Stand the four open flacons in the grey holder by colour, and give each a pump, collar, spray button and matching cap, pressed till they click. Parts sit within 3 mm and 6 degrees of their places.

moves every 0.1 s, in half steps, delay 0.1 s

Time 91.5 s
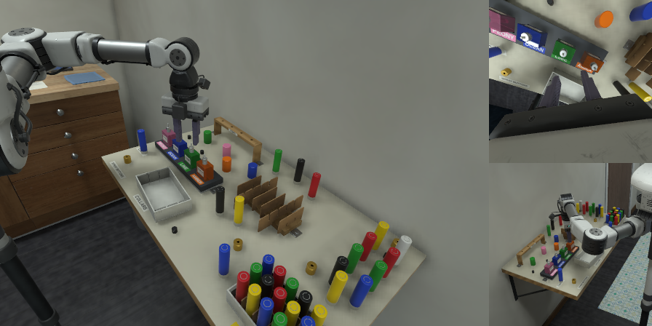C535 R469605412500600501597500474039e380551423

R554500408
R554502408
R553502409e590498507
R554504411
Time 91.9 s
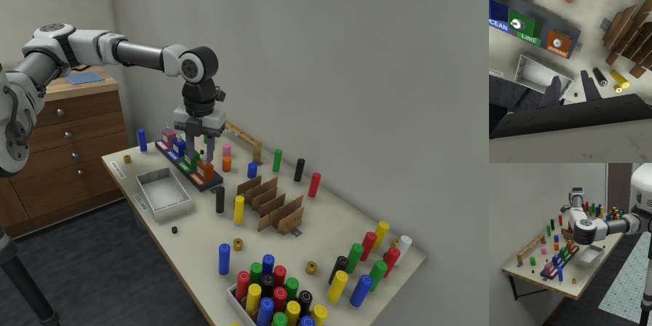C535 R479605394500600501597500475039e394549425

R554508411
R553514409
R553522409
R551530413
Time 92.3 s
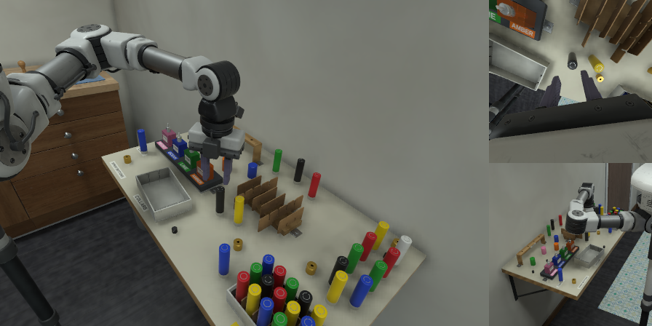C535 R492608372500600501597500475039e421548424

R548538419
R540546431
R532552446
R520544468
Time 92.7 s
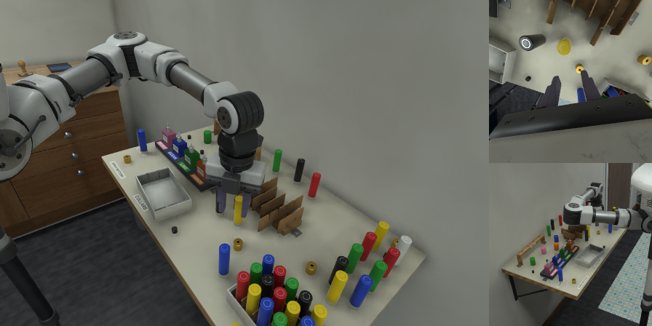C535 R502617355500600500597500475039e439552419

R508532485
R502516496
R500504500
hold
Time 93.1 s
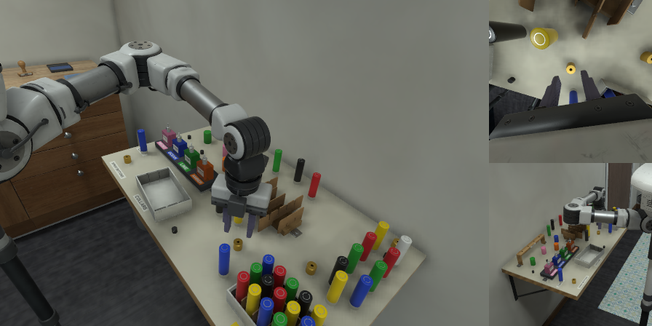C535 R503622352500600500597500475039e441554418

hold
R500520500
R501538501
R501544501
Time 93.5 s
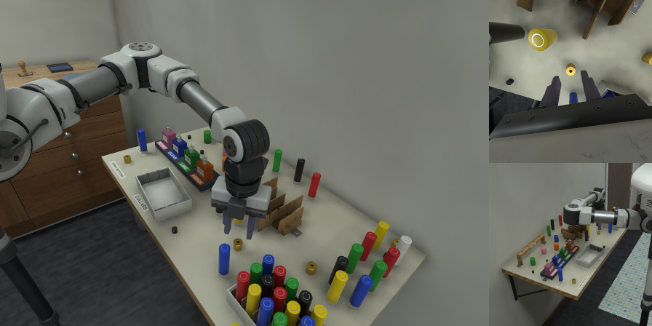C535 R503626353500600500597500475039e441556418

R500538500
R499530499
R500522500
hold
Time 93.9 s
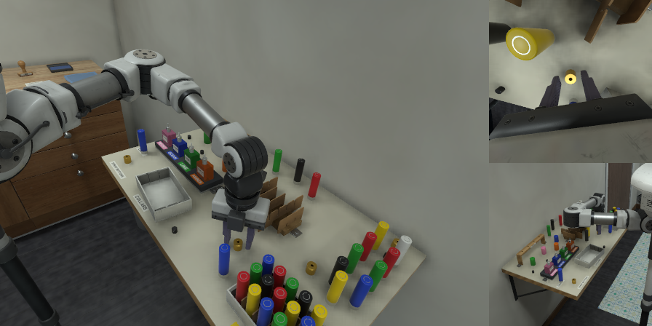C535 R504633353500600500597500475039e442560418

hold
R500500500
hold
R500500500500500500461
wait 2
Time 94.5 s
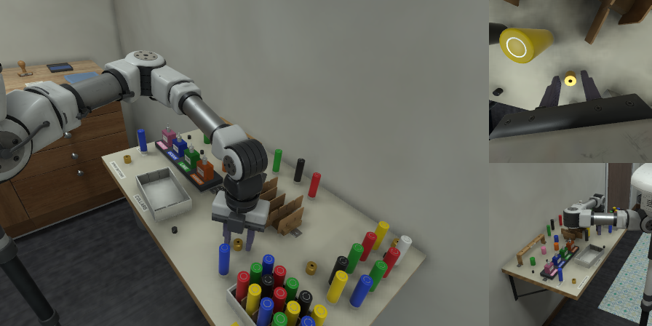C535 R504634353501600500597500475039e442560418

hold
hold
hold
R499498501
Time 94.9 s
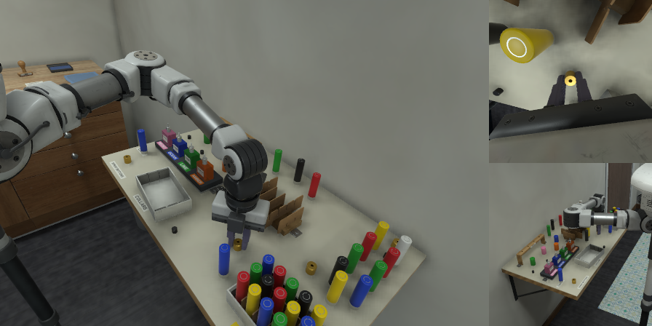C535 R504634353501600500597500475020e442560418

R499484501
R500462503
R495436513
R489418526
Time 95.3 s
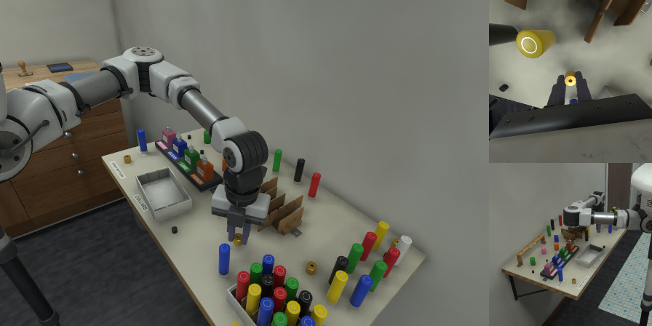C535 R503628353501600500597500475020e441558418

R481416542e450462516
R476424557e438472518
R471438569
R466452579
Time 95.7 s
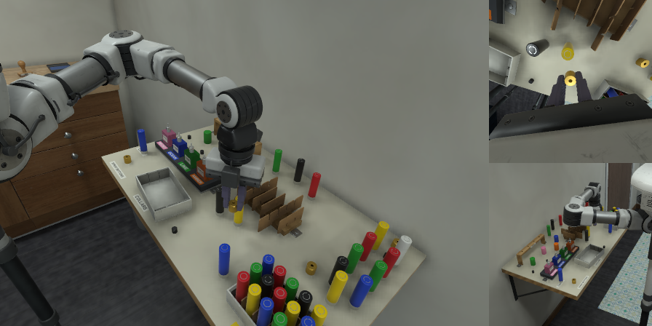C535 R499611363501600500597499475020e431550422

R462470586
R462486592
R460494593
R460498593
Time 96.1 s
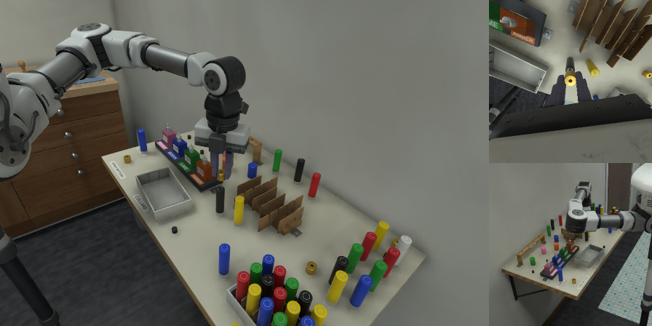C535 R490605385501600500597499475020e408548426

R460500593
R462502592
R465506583
R470508571
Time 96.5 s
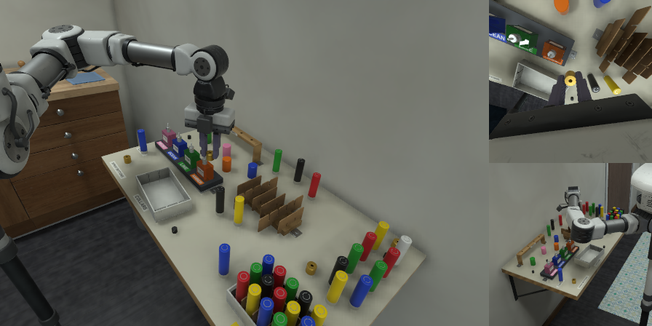C535 R481605404501600500597499475020e393551425

R479512549
R489512526
R495508510
hold
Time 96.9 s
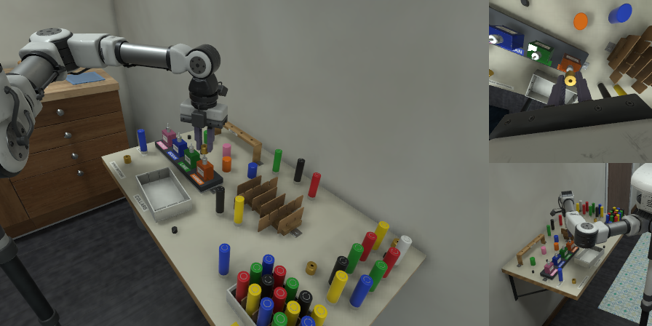C535 R478607412500600500597500475020e388552425

R500500500
R500500500500502500500
hold
hold
R501514499
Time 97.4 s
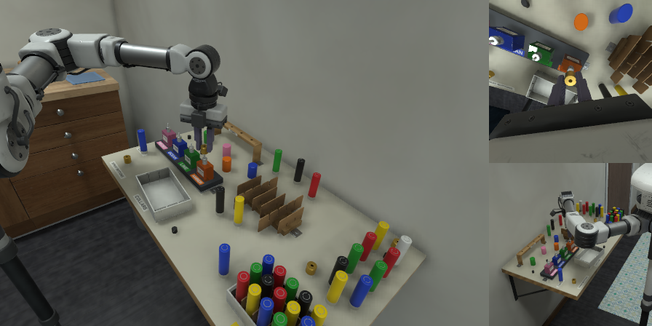C535 R478607412500600501597500474020e388552425

R503526500
R501526501
R500518500
R499516499
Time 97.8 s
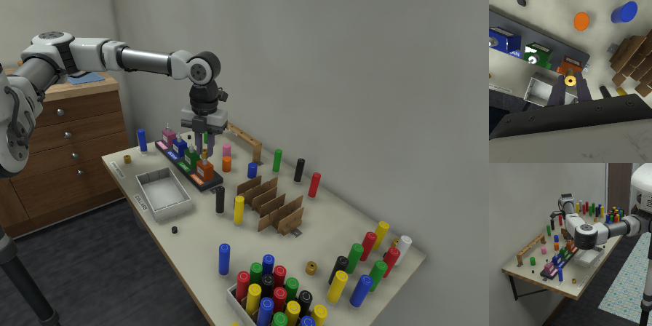C535 R478612412500600501597500474020e388554425

R500518500
R500520500
R500518500
R500510500
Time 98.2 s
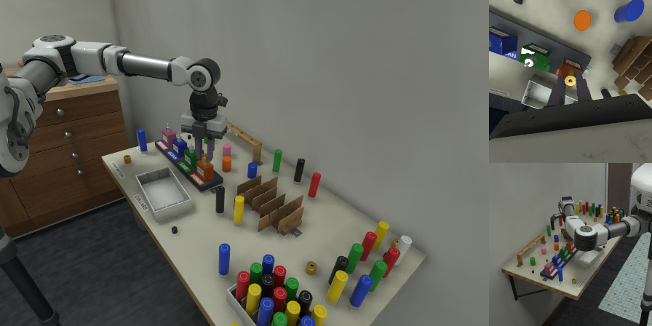C535 R478616412500600501597500474020e388556426

hold
hold
R500504500500500500511
hold
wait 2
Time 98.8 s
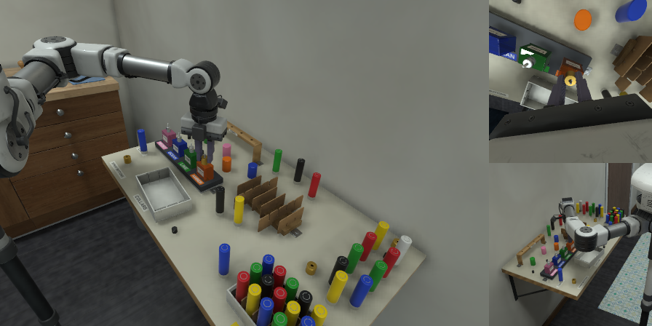C535 R478616412501600501597500474021e388556426

hold
hold
R500494500
R501484501
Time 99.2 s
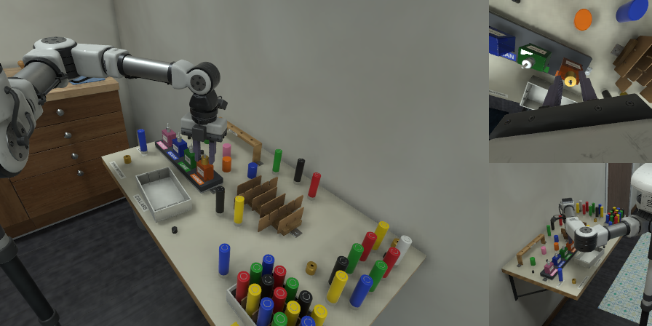C535 R478617412500600501597500474031e388556426

R501478501
R500478500
R500484500
hold
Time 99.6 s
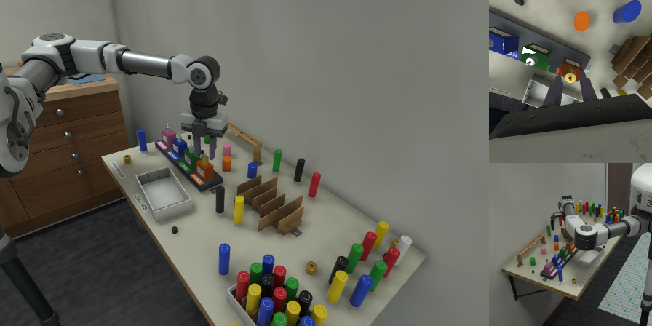C535 R478612412501600501597500474031e388554425

hold
hold
R500500500500500500481
hold
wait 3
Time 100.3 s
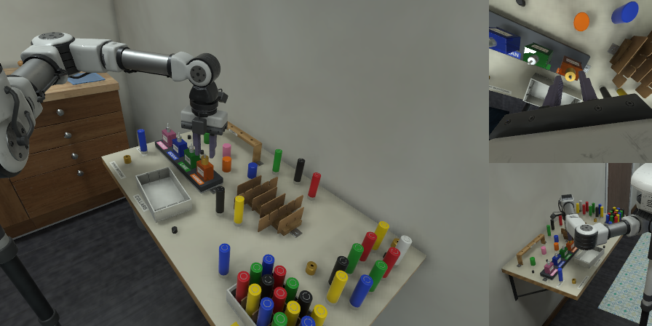C535 R478612412501600501597500474020e388554425

hold
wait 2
R499502499
R499506499
R500510500
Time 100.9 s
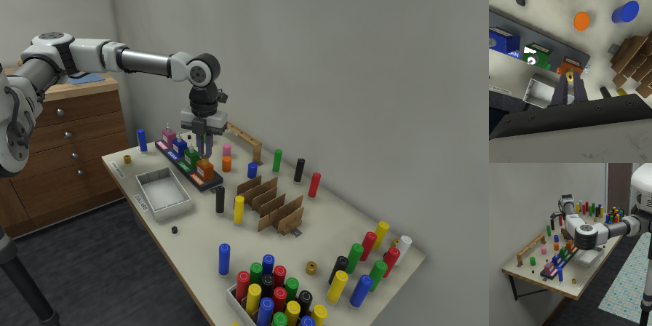C535 R478612412501600501597500474012e388554425

R500516500
R500518500
R500522500
R500526500
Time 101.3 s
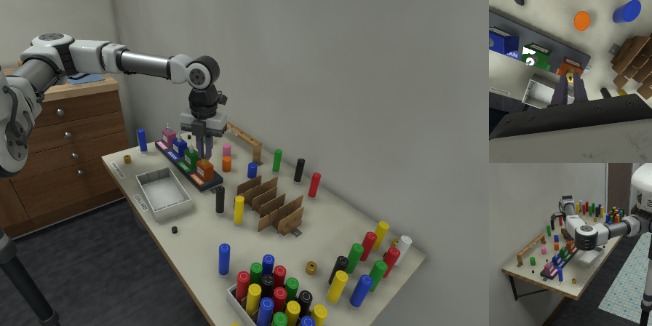C535 R478613412501600501597499474012e388555425

R500530500
R500530500
hold
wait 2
R500516500
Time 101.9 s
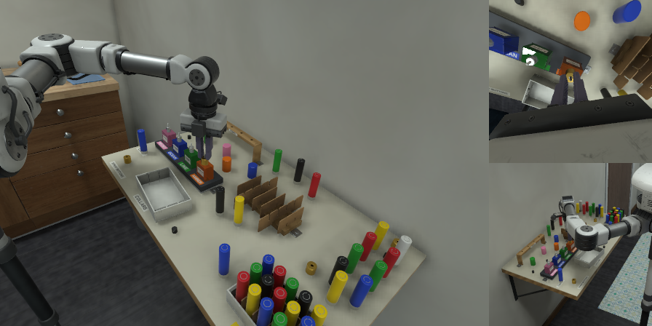C535 R478614412501600501597499474012e388555425

R500504500
R500496500
R500488500
R500488500
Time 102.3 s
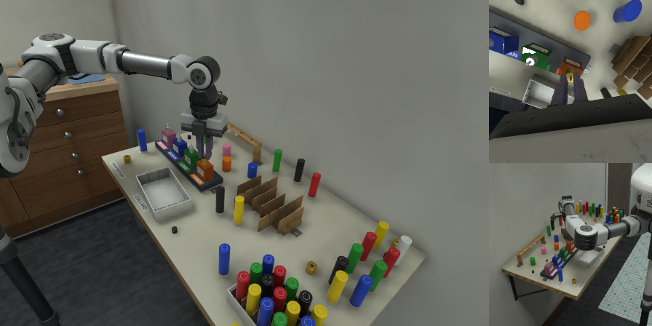C535 R478613412501600501597500474012e388554425

hold
hold
R506484492499494501527
R516468482500490500500
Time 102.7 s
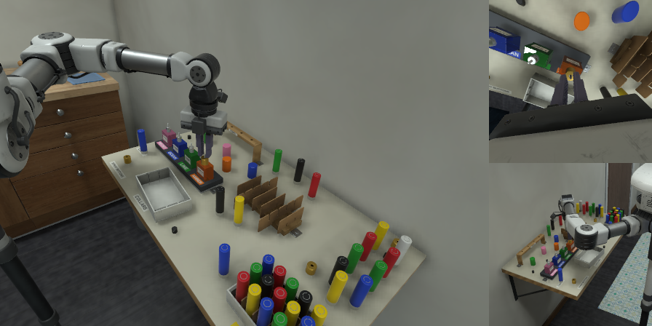C535 R479611411500600500597500476012e389553425

R537460461500482500500
R555460439500474500500
R566470427500470500500
R567480423500470500500
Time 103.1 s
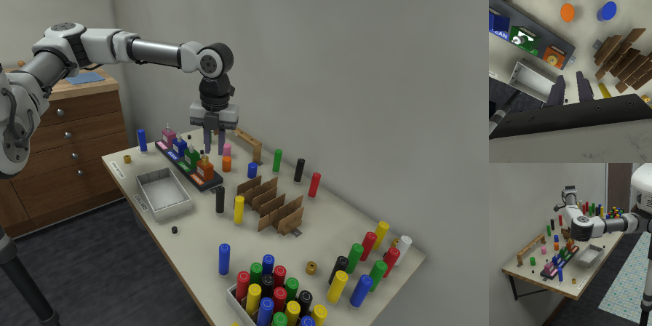C535 R489603399500600500600500493037e402547426

R569490421500470500500
R570498420500470500500
R570500420500468500500
R570502420500468500500
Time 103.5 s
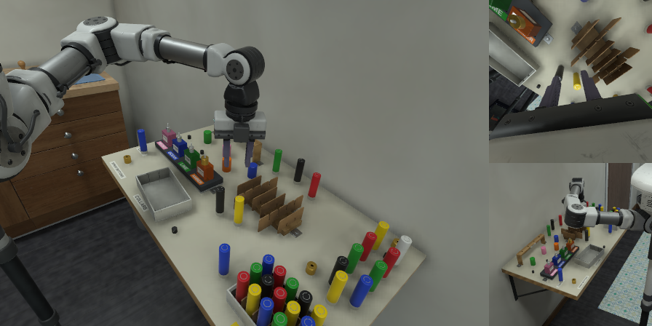C535 R503601384500600500599500513039e418544424

R572502421500470497500e596500469
R572502421500470497500e592500465
R569508421500470500500
R569514421500470500500
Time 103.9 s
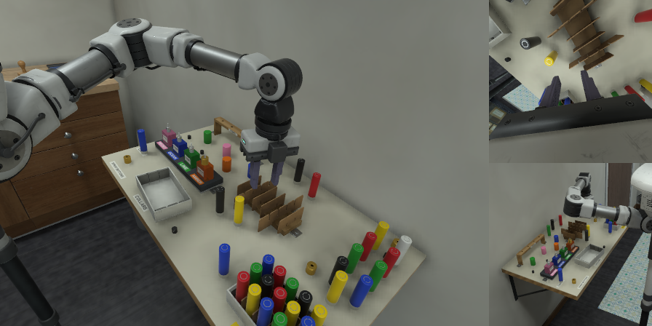C535 R520602365500600500592500538039e444542414

R569520421499470499500
R567528423500470497500
R566540427501470499500
R560550432500470500500
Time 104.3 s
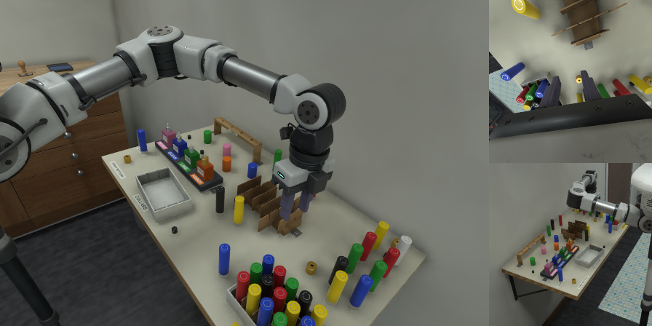C535 R534608348500600501581500558039e462544402

R548558446499472499500
R536560459500476497500
R521550478500486497500
R508534490499494499500
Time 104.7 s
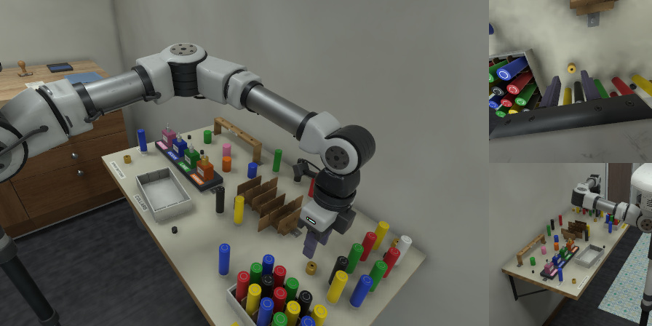C535 R543620338500600500570500571039e472551394

R501518499
hold
hold
hold
R500520503
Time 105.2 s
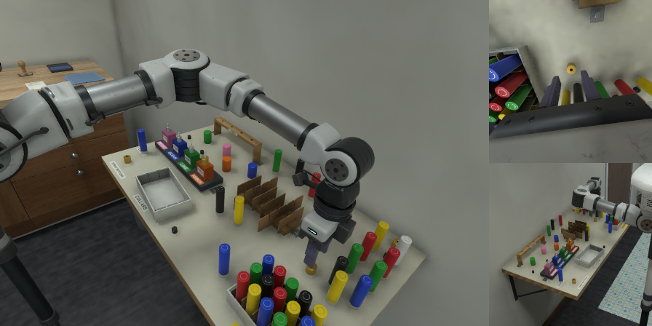C535 R543622338501600500570500572039e472552394

R501538504
R501544501
R500538500
R500530500
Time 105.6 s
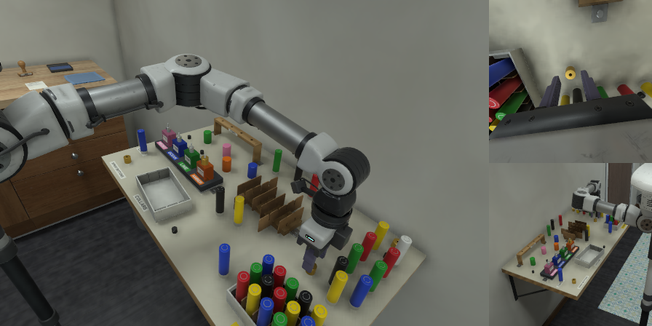C535 R543630339501600500570500572039e472556394

R500522500
R500512500
hold
hold
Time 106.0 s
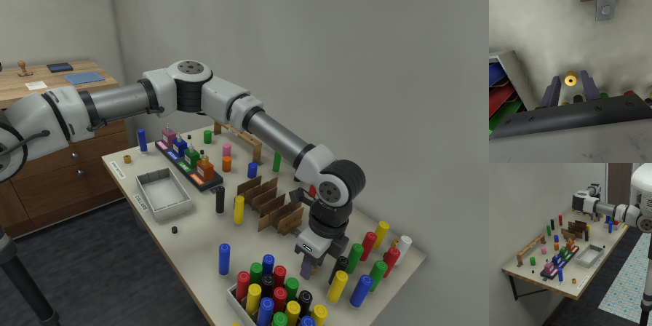C535 R543634339501600500570500572039e473558394

R500500500500500500461
R500500500
hold
hold
hold
